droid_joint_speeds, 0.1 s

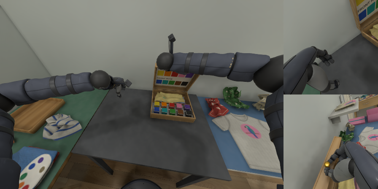R joints 109 20 -107 87 -133 102 -4, 696 -170 1115, 85 -5 -53, -6 -100 0, 4, tips 16 34 124, 16 60 126, 7 44 65, -10 42 58, -21 41 53. L joints 94 51 -92 119 49 -71 72, 565 169 992, 17 -1 -99, -98 6 -17, 45, tips 15 -17 124, 24 -76 125, 6 -77 126, -10 -40 66, -21 -39 60. Torso joints 651. Base. Head 5 42. Camera 134 7 1370, 74 7 -67, 9 -100 0

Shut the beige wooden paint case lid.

[0.20, -0.01, -0.22, 0.22, 0.23, 0.00, 0.23, 1.00, 0.000, 0.000, 0.000, 0.000, 0.000, 0.000, 0.000, 0.000, 0.000, 0.000, 0.000, 0.000, 0.000, 0.000, 0.000, 0.03, 0.00, 0.01, -0.01, 0.04, -0.01, -0.02, 0.53, 0.000, 0.000, 0.000, 0.000, 0.000, 0.000, 0.000, 0.000, 0.000, 0.000, 0.000, 0.000, 0.000, 0.000, 0.000, -0.015, 0.000, 0.000, 0.00, 0.00, 0.00]
